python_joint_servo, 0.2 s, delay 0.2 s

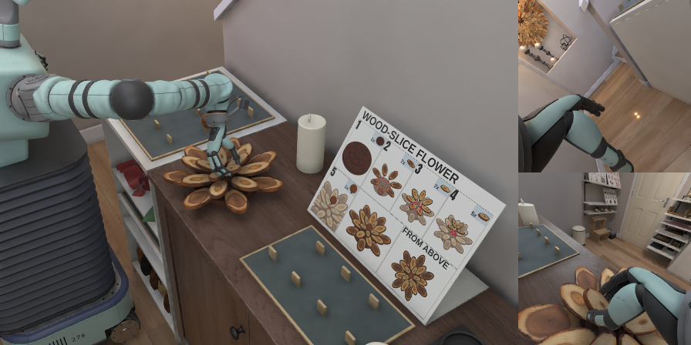R joints 110 89 -111 101 -141 125 -22, 462 -514 906, 32 -44 -84, -92 -36 -16, 25, tips 15 18 105, 18 56 105, 4 55 105. L joints -53 31 54 134 101 -68 -4, 178 491 809, 0 0 -100, -100 0 0, 81, tips 13 10 103, 18 -89 104, 3 -90 105. Torso joints 162. Base. Camera -71 -1558 1816, 40 68 -62, 86 -52 -1
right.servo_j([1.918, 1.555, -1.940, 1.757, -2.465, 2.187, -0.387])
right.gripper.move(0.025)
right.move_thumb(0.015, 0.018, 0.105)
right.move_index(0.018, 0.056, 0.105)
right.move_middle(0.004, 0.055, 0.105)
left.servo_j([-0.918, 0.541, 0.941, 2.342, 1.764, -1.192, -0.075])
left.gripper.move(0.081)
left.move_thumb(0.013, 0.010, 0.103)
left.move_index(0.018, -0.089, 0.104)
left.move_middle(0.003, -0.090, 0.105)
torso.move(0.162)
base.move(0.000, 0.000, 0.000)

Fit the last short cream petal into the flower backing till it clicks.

right.servo_j([1.919, 1.410, -2.016, 1.545, -2.415, 2.297, -0.572])
right.gripper.move(0.010)
right.move_thumb(0.015, 0.046, 0.095)
right.move_index(0.017, 0.038, 0.099)
right.move_middle(0.004, 0.047, 0.101)
left.servo_j([-0.919, 0.540, 0.942, 2.342, 1.765, -1.191, -0.076])
